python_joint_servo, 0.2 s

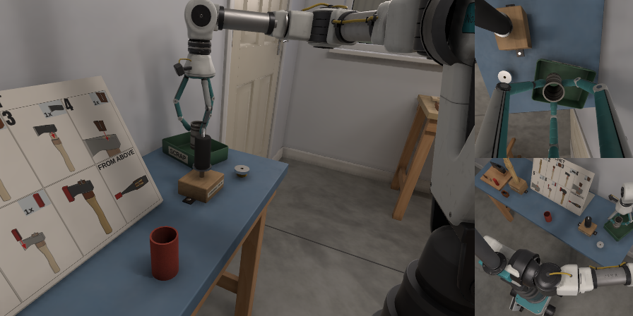R joints 88 63 -81 90 -94 91 -110, 562 -341 105, 0 0 -100, 73 -68 0, 38, tips 0 -26 199, 21 13 199, -23 13 199. Torso joints 255. Camera 246 391 392, 23 -87 -43, -95 -29 8
arm.servo_j([1.540, 1.096, -1.414, 1.580, -1.645, 1.593, -1.914])
arm.gripper.move(0.038)
arm.move_thumb(0.000, -0.026, 0.199)
arm.move_index(0.021, 0.013, 0.199)
arm.move_middle(-0.023, 0.013, 0.199)
torso.move(0.255)

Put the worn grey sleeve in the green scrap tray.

arm.servo_j([1.487, 1.099, -1.425, 1.546, -1.670, 1.525, -1.932])
arm.gripper.move(0.024)
arm.move_thumb(0.000, -0.013, 0.196)
arm.move_index(0.005, 0.003, 0.193)
arm.move_middle(-0.006, 0.002, 0.194)
